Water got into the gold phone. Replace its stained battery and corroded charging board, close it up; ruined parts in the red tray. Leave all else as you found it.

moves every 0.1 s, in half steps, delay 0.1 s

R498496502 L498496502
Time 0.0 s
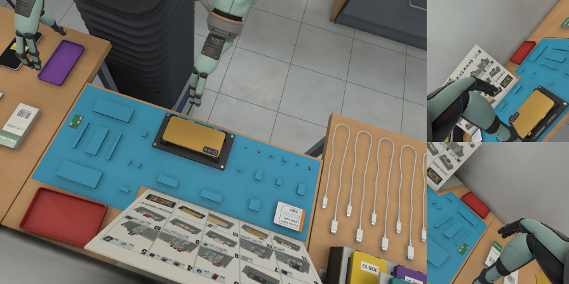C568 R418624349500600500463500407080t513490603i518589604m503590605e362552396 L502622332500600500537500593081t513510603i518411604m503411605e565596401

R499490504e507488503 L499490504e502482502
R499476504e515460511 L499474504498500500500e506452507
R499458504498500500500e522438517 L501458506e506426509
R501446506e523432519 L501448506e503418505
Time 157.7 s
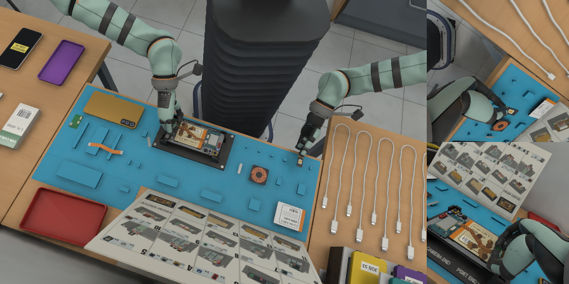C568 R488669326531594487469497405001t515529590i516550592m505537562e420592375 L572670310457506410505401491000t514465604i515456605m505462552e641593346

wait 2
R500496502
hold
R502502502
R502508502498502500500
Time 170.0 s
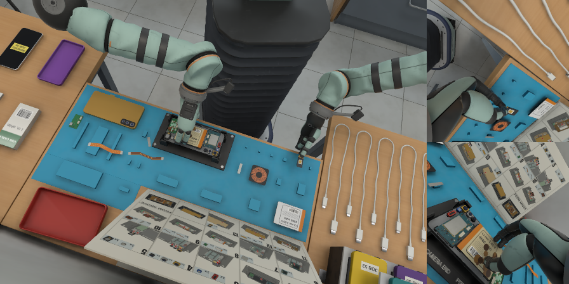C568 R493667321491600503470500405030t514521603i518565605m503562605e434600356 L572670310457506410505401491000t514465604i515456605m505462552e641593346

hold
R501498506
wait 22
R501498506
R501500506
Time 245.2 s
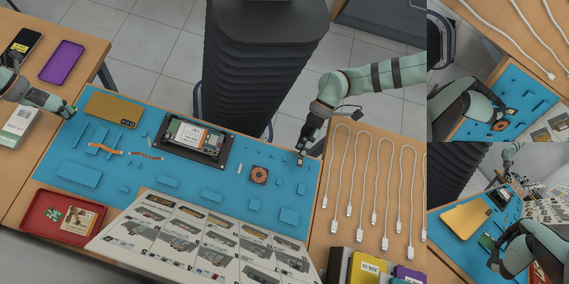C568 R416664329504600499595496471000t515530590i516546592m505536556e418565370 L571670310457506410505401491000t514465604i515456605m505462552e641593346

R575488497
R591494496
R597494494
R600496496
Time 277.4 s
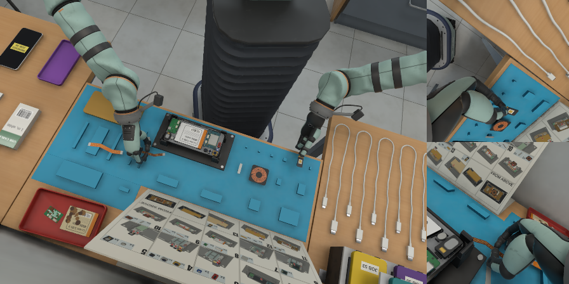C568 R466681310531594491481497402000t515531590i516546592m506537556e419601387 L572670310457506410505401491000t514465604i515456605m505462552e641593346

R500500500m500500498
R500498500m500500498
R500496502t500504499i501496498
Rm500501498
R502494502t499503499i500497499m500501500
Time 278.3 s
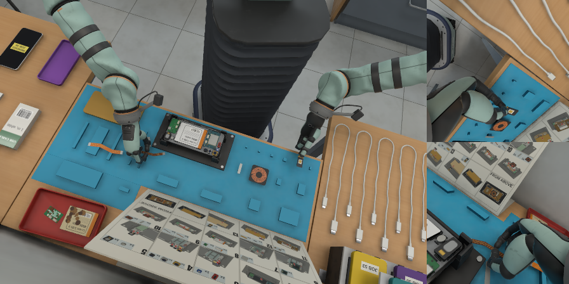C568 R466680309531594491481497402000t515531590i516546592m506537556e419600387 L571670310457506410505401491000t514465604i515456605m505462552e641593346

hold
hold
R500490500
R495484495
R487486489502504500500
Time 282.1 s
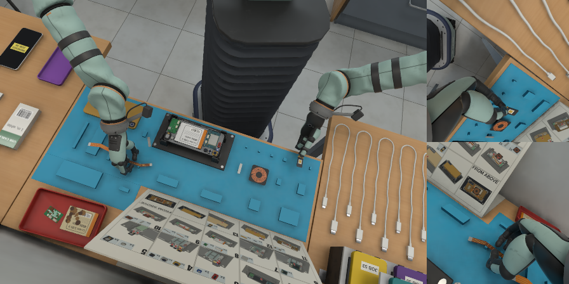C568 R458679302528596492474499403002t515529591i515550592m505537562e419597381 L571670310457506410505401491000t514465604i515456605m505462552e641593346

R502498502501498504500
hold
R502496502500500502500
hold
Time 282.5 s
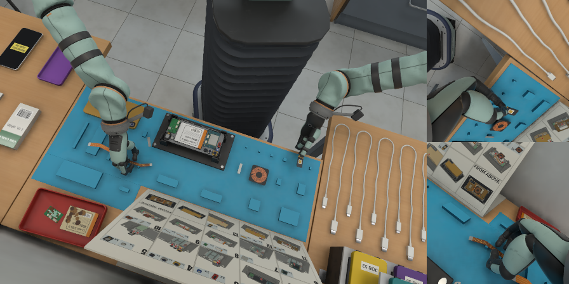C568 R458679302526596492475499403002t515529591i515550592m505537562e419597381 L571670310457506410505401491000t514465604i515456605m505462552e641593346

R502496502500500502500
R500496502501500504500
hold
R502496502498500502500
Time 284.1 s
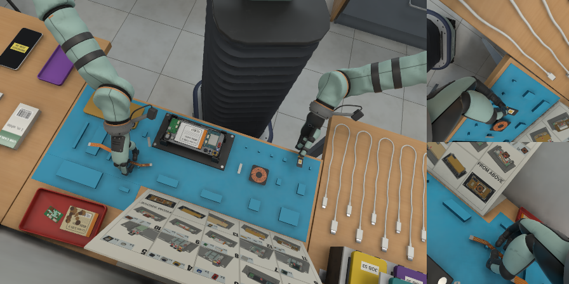C568 R458679302520598494476499403002t515529591i515550592m505537562e420597380 L571670310457506410505401491000t514465604i515456605m505462552e641593346

R502498502499500504500
hold
R502496502500500502500
R502496502500500502500
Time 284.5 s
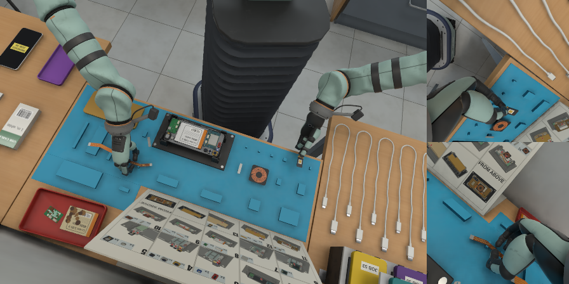C568 R459679302518598494476498403002t515529591i515550592m505537562e420598379 L571670310457506410505401491000t514465604i515456605m505462552e641593346

R500496502500500502500e500494492
R501496504500500502500
R502496502500500502500
R502496502501500504500
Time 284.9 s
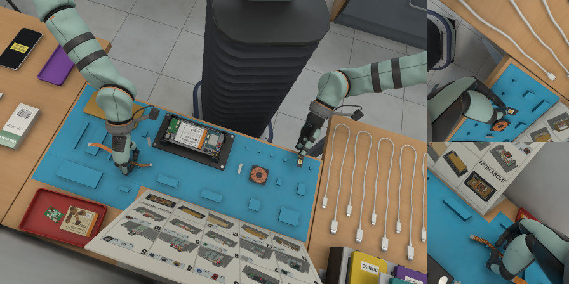C568 R458679302516598494476498403002t515529591i515550592m505537562e420597378 L571670310457506410505401491000t514465604i515456605m505462552e641593346

hold
hold
R502498502500498502500
hold
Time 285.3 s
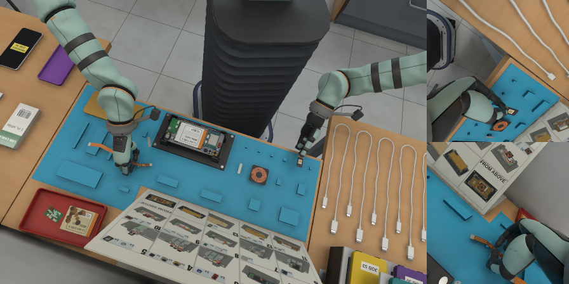C568 R459679302515599495476498403002t515529591i515550592m505537562e420597378 L571670310457506410505401491000t514465604i515456605m505462552e641593346

R500496502501500504500
hold
R502498502498500502500
hold
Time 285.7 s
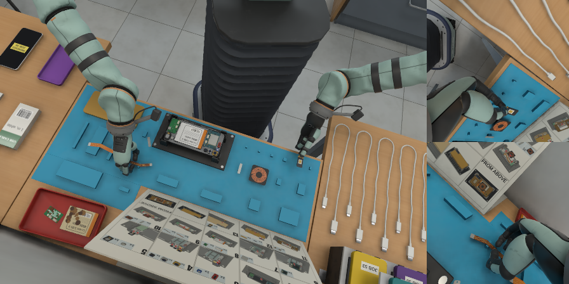C568 R458679302513599495476498403002t515529591i515550592m505537562e420597378 L571670310457506410505401491000t514465604i515456605m505462552e641593346

R502496502500500502500
hold
hold
R500498502t499503500i500497500
Rt500505500i501494500
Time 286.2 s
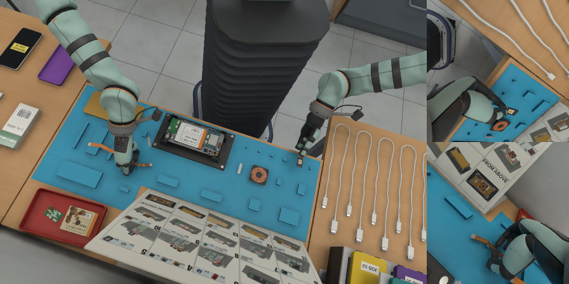C568 R459679302512599495476498403001t515529591i515550592m505537562e421597378 L571670310457506410505401491000t514465604i515456605m505462552e641593346

hold
Rt500504500i501494499
Rt500501499i500498498
Rt500501498i500498497m500500498
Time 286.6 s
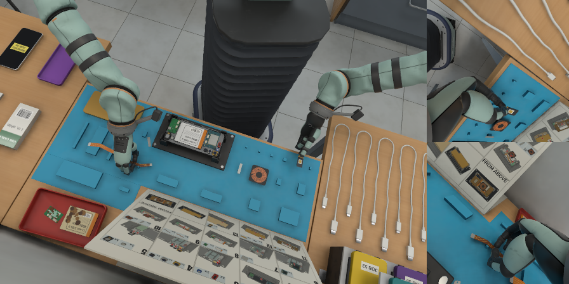C568 R458679302512599495476498403000t515532591i516546593m505537562e421597378 L572670310457506410505401491000t514465604i515456605m505462552e641593346

Rm500500497
Ri500498499
Rm500500497
hold
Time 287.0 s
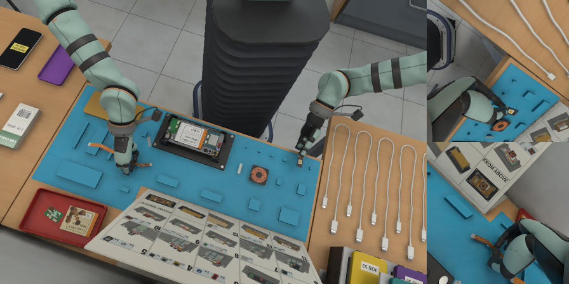C568 R458679302512599495476498403000t515532590i516546591m505537559e421597378 L571670310457506410505401491000t514465604i515456605m505462552e641593346

hold
R500494502
R500492502
R500492502
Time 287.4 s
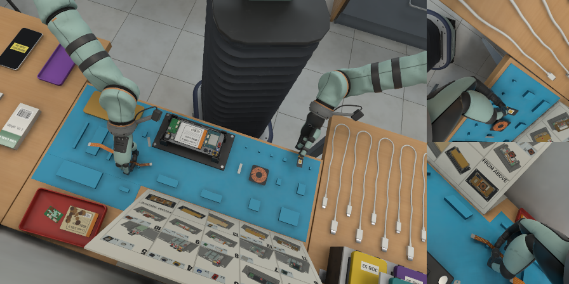C568 R458679302512599495476498403000t515531590i516546592m505537558e420597378 L571670310457506410505401491000t514465604i515456605m505462552e641593346

R502492502
R503492503
hold
R500496502
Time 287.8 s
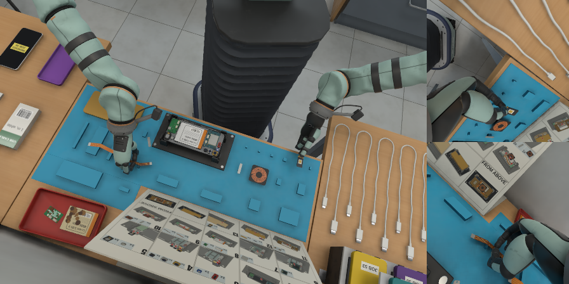C568 R458678302512599495476498403000t515531590i516546592m505537558e420596378 L571670310457506410505401491000t514465604i515456605m505462552e641593346

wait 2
R505488505498502500500
R512478510498506500500
R520470514498510500500
R525464519498512500500
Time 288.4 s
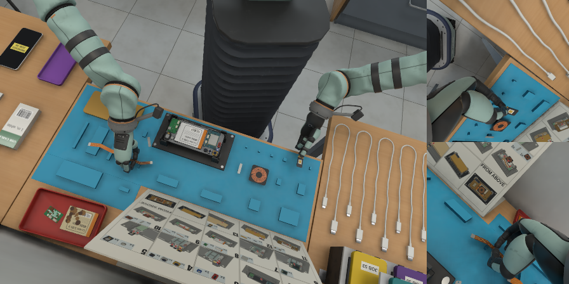C568 R460675303512599494473497404000t515532590i516545591m505537558e420596379 L571670310457506410505401491000t514465604i515456605m505462552e641593346

R534462523496514501500
R543468525496518501500t500501500i500499500
R551480527498518500500
R537492520498510500500
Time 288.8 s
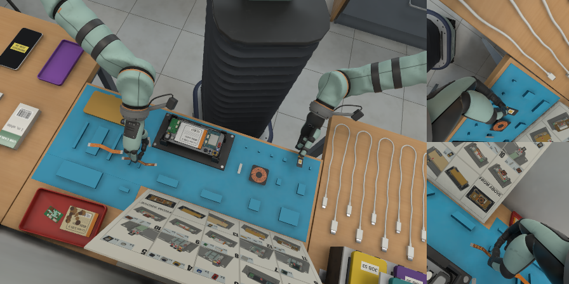C568 R468669308510599490462495408000t515533589i516544591m505537557e421600381 L571670310457506410505401491000t514465604i515456605m505462552e641593346

R514496507498504500500t500501500i500499499
hold
hold
R493504497499498494500
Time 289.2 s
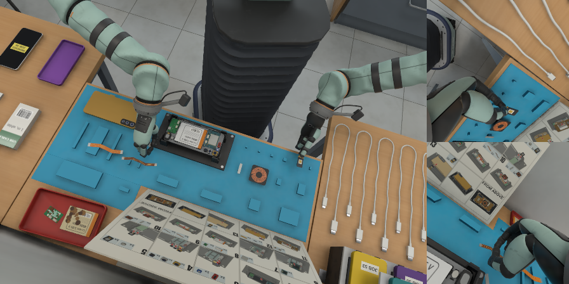C568 R471668309510599489459494409000t515533590i516544591m505537557e422602381 L572670310457506410505401491000t514465604i515456605m505462552e641593346

R484512493498496490500t500499500i500501500m500500501
R475518491497494486500t500497501i500504501m500500502
R471520488496492482500t500496501i499505501m500501503
R470520486494492483500m500501503
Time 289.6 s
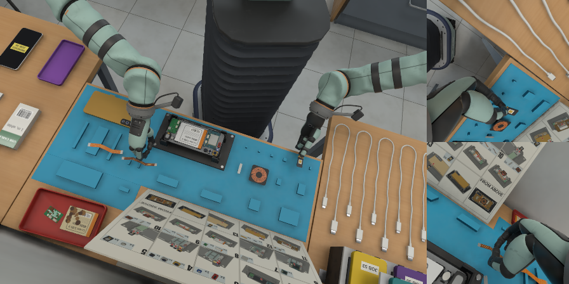C568 R467672307519597488461496408000t515532590i516546591m505537559e420599383 L572670310457506410505401491000t514465604i515456605m505462552e641593346

R473520488495494485500m500500502
R477522491497496488500
R482522494499498494500m500500501
R491512498m500500501
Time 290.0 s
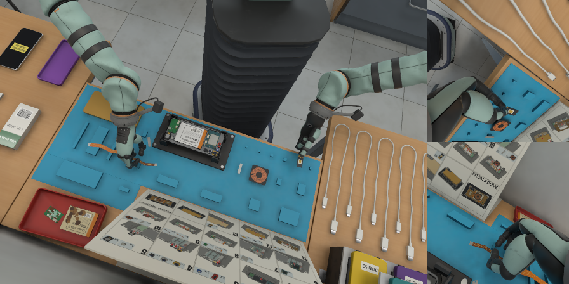C568 R462677304529595487465498406001t515530591i515549592m505537561e419599384 L571670310457506410505401491000t514465604i515456605m505462552e641593346

hold
R500496502
hold
hold
R502502502
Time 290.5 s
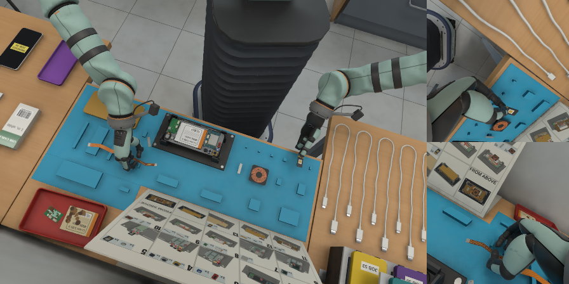C568 R461679304529595486465497406001t515529591i515549592m505537562e420600384 L571670310457506410505401491000t514465604i515456605m505462552e641593346

R502508502500498500500
R500508502
R500506502
R502504502
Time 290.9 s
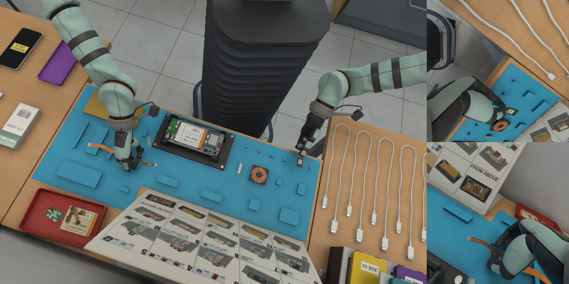C568 R461681304530595487466497406001t515529590i515549592m505537562e420601384 L571670310457506410505401491000t514465604i515456605m505462552e641593346

R502504502
hold
hold
Rt500504501i501495500
R500504502
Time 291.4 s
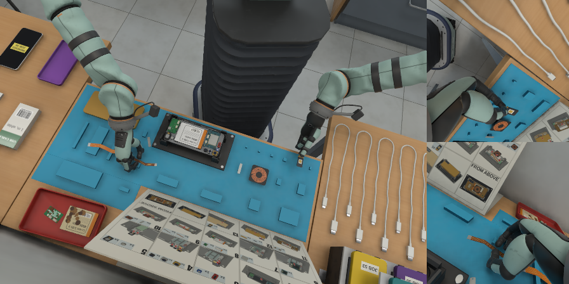C568 R461681304530595487466497406001t515530590i515549591m505537562e420601384 L572670310457506410505401491000t514465604i515456605m505462552e641593346

hold
Rt500499500i500499499
Rt500501499i500497498m500500499
Rt500504498i501495497m500500497
hold
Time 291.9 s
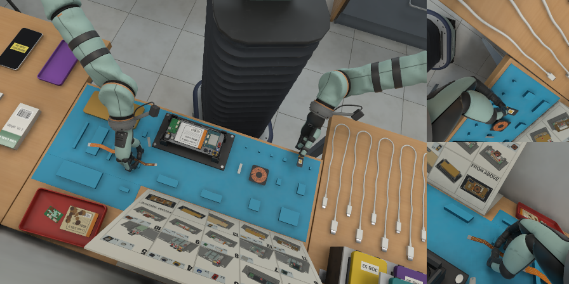C568 R461681304530595487466497406000t515531589i516547591m505537561e420601384 L572670310457506410505401491000t514465604i515456605m505462552e641593346

Rm500500497
Rm500500497
hold
R500504500
Rm500500498
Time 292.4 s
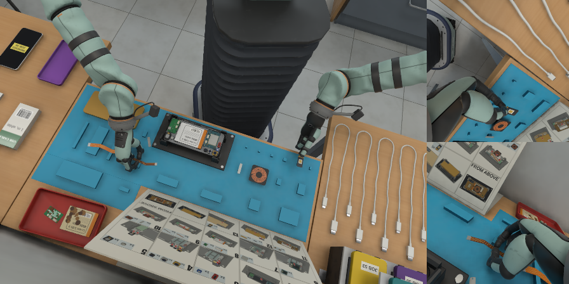C568 R461681304530595487466497406000t515531589i516547591m505537557e420601384 L572670310457506410505401491000t514465604i515456605m505462552e641593346

hold
hold
Rm500500498
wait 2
R500502502
R500500502t500503499i500496498m500501499
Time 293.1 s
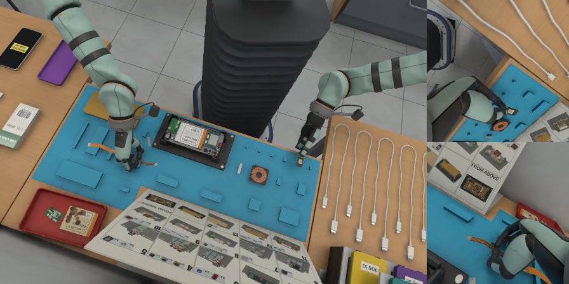C568 R461681304530595487466497406000t515531589i516547591m505537554e420601384 L572670310457506410505401491000t514465604i515456605m505462552e641593346

R500498502
R500496502
R501492504
R501490504t500502499i501497499
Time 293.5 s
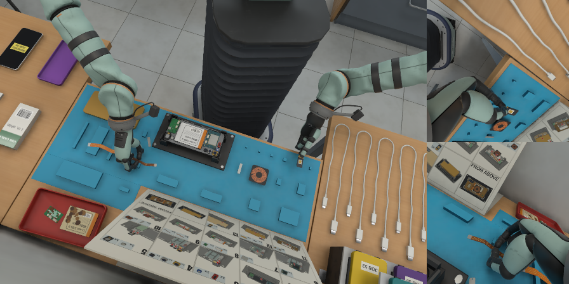C568 R461681304530595487466498406000t515531590i516547591m505538553e420601384 L571670310457506410505401491000t514465604i515456605m505462552e641593346

R501488504t500501499i500499499m500499502
R500488502m500499503
R498490498t500502499i500498499
R495490495t500502500m500500502
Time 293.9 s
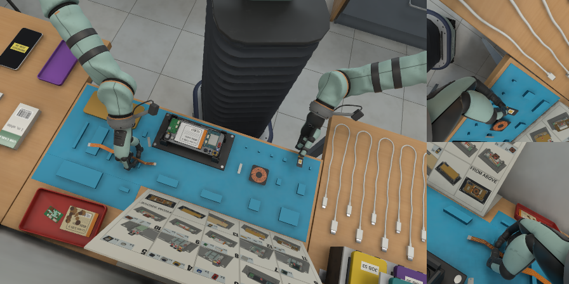C568 R460679304530595487466498406000t515531590i516547591m505537555e419600384 L571670310457506410505401491000t514465604i515456605m505462552e641593346

R492494494
R492496492m500500501
R494498493t500502499
R497498497
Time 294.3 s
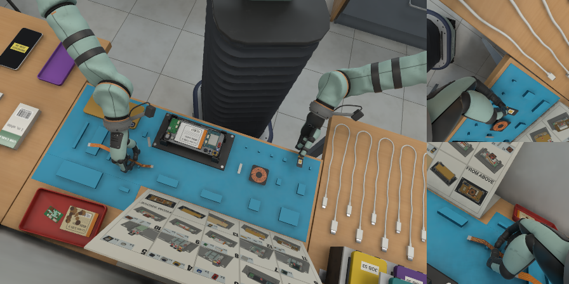C568 R459679302530595487466498406000t515531590i516546591m505537556e419599383 L571670310457506410505401491000t514465604i515456605m505462552e641593346

R500498500
R500498502
R500498502
hold
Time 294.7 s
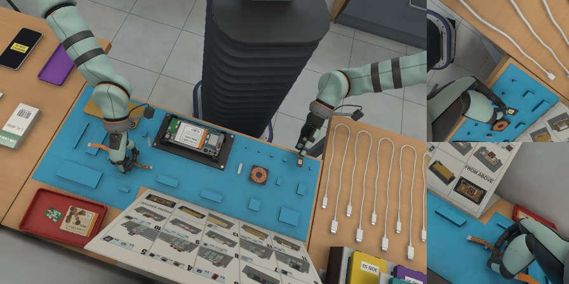C568 R458679302530595487466498406000t515531590i516546591m505537556e420599383 L571670310457506410505401491000t514465604i515456605m505462552e641593346

hold
Ri500499500
Rt500501500
Rt500499500i500501500
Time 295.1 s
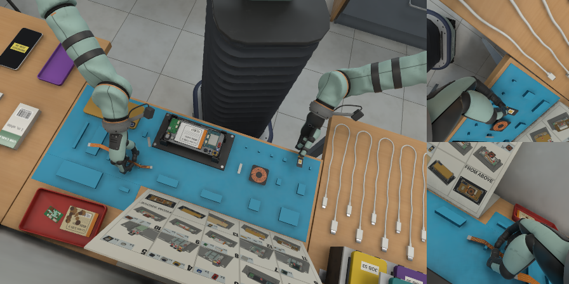C568 R458679302530595487466498406000t515531590i516547592m505537556e420599383 L571670310457506410505401491000t514465604i515456605m505462552e641593346

Rt500498500
Ri500502500
Ri500503500m500500502
hold
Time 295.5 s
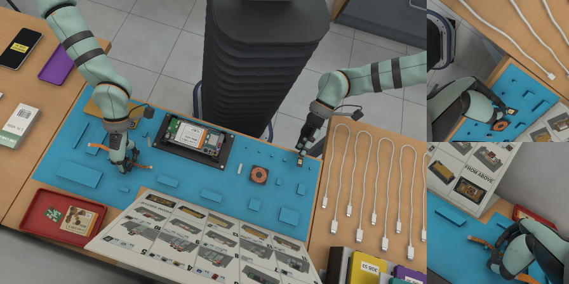C568 R458679302530595487466498406001t515529590i516548592m505537557e420599383 L571670310457506410505401491000t514465604i515456605m505462552e641593346

Rm500500504
Rm500500504
hold
R502496502498500502500i499500500
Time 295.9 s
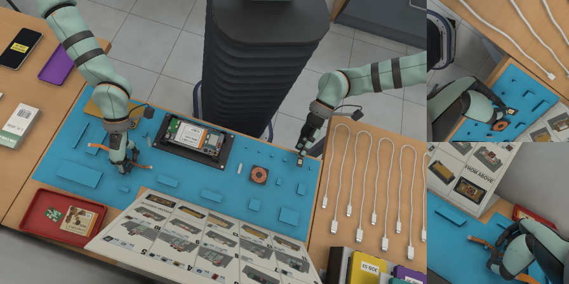C568 R458679302530595487466498406002t515529590i516550592m505537561e420599383 L571670310457506410505401491000t514465604i515456605m505462552e641593346

hold
R502498502
R502498502500502502500
R500496502501502504500m500500501
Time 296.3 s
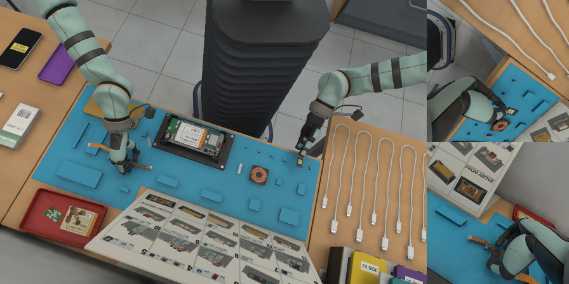C568 R458679302528595486465497406002t515529590i515550592m505537562e420600383 L571670310457506410505401491000t514465604i515456605m505462552e641593346

R502496502
R502498502498500502500
R502498502498500502500
Re501496494
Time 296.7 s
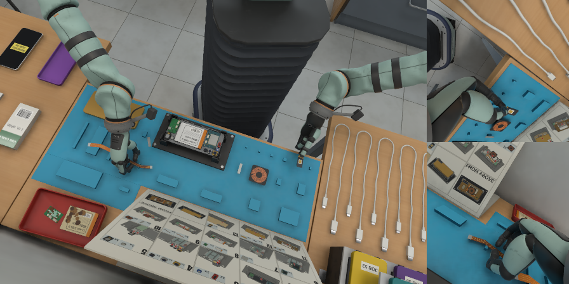C568 R458679302526595486465496406002t515529590i515550592m505537562e420600383 L571670310457506410505401491000t514465604i515456605m505462552e641593346

R502496502500500502500
R500496502501500504500
hold
R502496502498500502500
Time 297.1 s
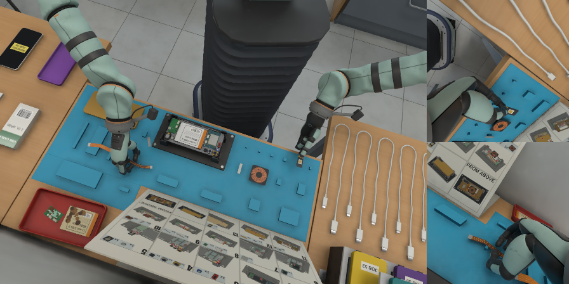C568 R458679302525596486465496406002t515529590i515550592m505537562e420599382 L571670310457506410505401491000t514465604i515456605m505462552e641593346

R502496502498500502500
R502498502500500502500
R502498502500500502500
R500496502498502502500
